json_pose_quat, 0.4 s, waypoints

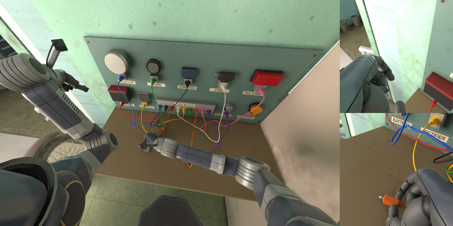R 387 196 15, -18 48 -86, 93 38 2, 1, tips 20 34 107, 18 57 109, 7 44 63, -10 41 56, -22 42 51. L 471 433 336, 47 -21 -86, -46 -89 -4, 25, tips 17 -19 106, 17 -75 108, 7 -43 75, -10 -40 66, -21 -39 59. Base. Camera 111 13 654, 64 9 -76, 15 -99 0
{"right": {"position": [0.387, 0.196, 0.015], "rotation": [0.216, -0.536, -0.801, -0.158], "gripper": 0.001, "thumb": [0.020, 0.034, 0.107], "index": [0.018, 0.057, 0.109], "middle": [0.007, 0.044, 0.063], "ring": [-0.010, 0.041, 0.056], "little": [-0.022, 0.042, 0.051]}, "left": {"position": [0.471, 0.433, 0.336], "rotation": [0.045, 0.935, -0.234, 0.263], "gripper": 0.025, "thumb": [0.017, -0.019, 0.106], "index": [0.017, -0.075, 0.108], "middle": [0.007, -0.043, 0.075], "ring": [-0.010, -0.040, 0.066], "little": [-0.021, -0.039, 0.059]}, "base": [0.000, 0.000, 0.000]}

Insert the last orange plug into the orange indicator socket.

{"right": {"position": [0.362, 0.132, 0.067], "rotation": [0.222, -0.635, -0.722, -0.163], "gripper": 0.000, "thumb": [0.020, 0.054, 0.094], "index": [0.023, 0.035, 0.093], "middle": [0.007, 0.046, 0.062], "ring": [-0.011, 0.043, 0.055], "little": [-0.022, 0.042, 0.050]}, "left": {"thumb": [0.017, -0.019, 0.107], "index": [0.016, -0.076, 0.108]}}
